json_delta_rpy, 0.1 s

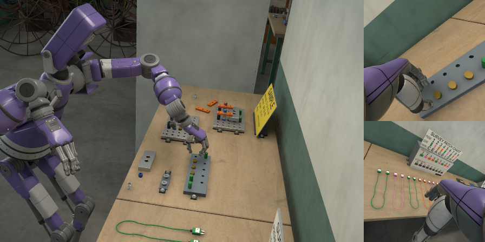R 375 -407 318, 0 0 -100, 92 -38 0, 96, tips 15 -12 123, 21 106 124, 4 106 125, -13 107 122. L 641 169 68, 0 1 -100, -99 -17 0, 30, tips 15 -24 124, 24 -69 126, 6 -70 125, -10 -40 66. Base. Camera 939 -1139 954, -24 84 -48, 95 31 7

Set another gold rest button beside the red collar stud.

{"left": {"position": {"x": -0.1, "y": -0.4, "z": -0.1}}}
